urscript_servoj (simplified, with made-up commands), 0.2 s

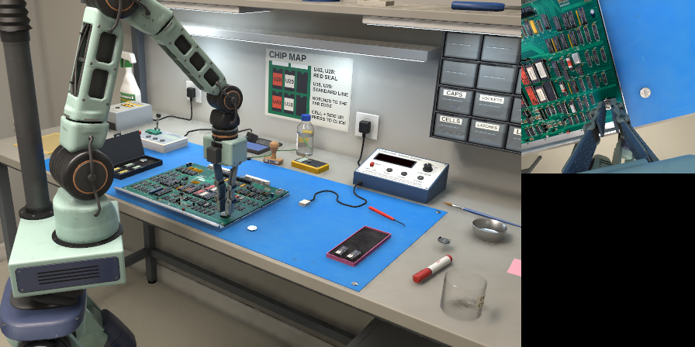R joints -20 10 -1 128 1 42 -17, 364 120 42, 0 0 -100, 59 -81 0, 13. Torso joints 338. Base. Camera 84 -1146 617, 26 90 -35, 96 -28 1
servoj([-0.3546, 0.1695, -0.0126, 2.2412, 0.0088, 0.7261, -0.2929])
rq_move(231)
set_torso([0.338])
set_base([0.000, 0.000, 0.0000])

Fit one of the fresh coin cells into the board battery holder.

servoj([-0.3003, 0.1680, -0.0369, 2.1937, 0.0152, 0.7756, -0.3750])
rq_move(215)
